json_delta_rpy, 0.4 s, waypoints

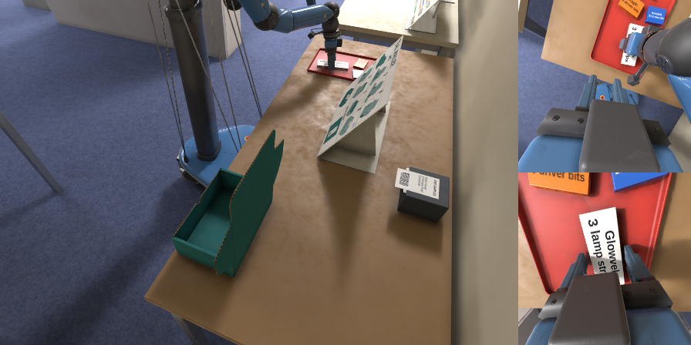R 496 136 822, 21 -1 -98, -3 -100 0, 70. L 375 240 1011, 38 -4 -92, -2 -100 4, 30. Base. Camera 424 -1201 1547, -13 64 -75, 98 20 0

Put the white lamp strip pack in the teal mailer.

{"right": {"position": {"x": 0.3, "y": 0.2, "z": 0.6}, "grip": 0.46}}
